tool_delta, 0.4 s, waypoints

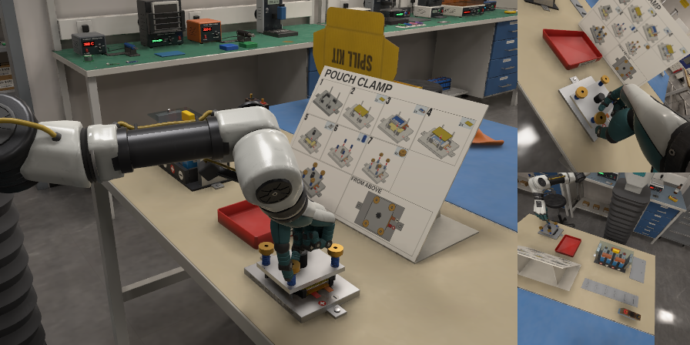R 48 438 669, -1 100 0, 52 0 85, 18, tips 10 23 125, 22 66 125, 7 45 69, -10 41 62, -21 40 56. Base. Camera 514, 0 40 92, 100 1 0

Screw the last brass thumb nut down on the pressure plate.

R500500500500500500482t495515500i506485498m500500499r500500500l500500500 B500500500
